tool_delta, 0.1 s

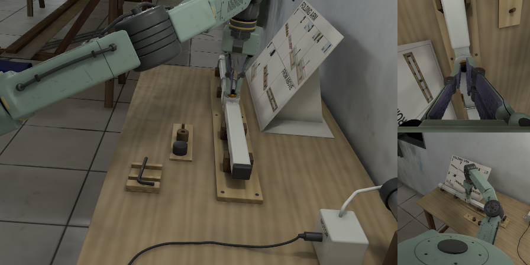R 128 414 1046, 0 100 1, -98 0 18, 8. Base. Camera 513, 4 47 88, 100 -9 0

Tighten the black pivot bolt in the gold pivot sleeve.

R499499501501501500514 B500500500
